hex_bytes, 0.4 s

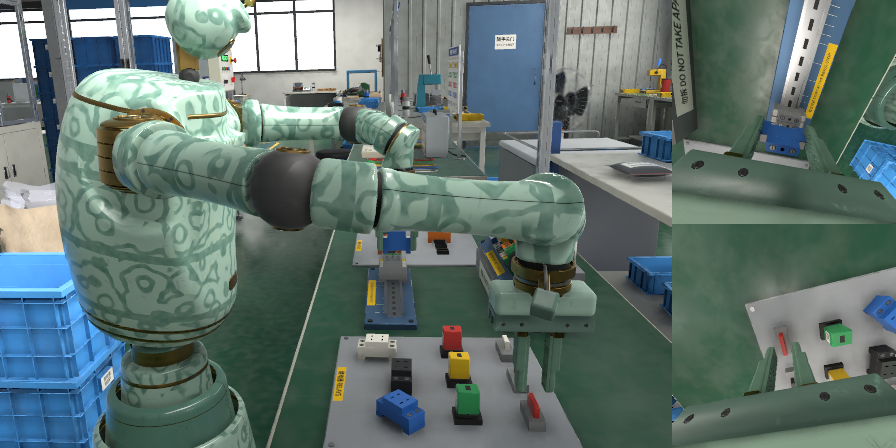R 230 370 632, -1 100 0, -100 -1 8, 21. L 112 340 1112, 0 100 1, -100 0 8, 55. Base. Camera 427, -1 26 97, 100 3 0

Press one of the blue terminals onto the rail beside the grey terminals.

800800800800800800CE78EE85083380080080097C800800800
